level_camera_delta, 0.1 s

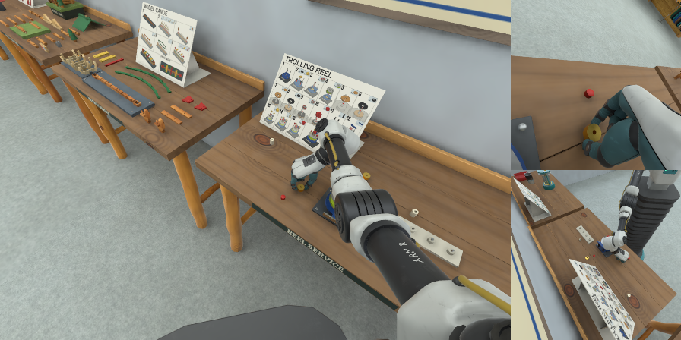R 157 685 511, 0 100 0, -100 0 -8, 11, tips 15 28 124, 15 64 126, 7 44 66, -10 41 58, -22 41 53. Base. Camera 1554, 0 76 65, 100 0 0

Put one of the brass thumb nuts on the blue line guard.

R501493500501500500489t501509498i501491498m500500498r499501499l500500499 B500500500
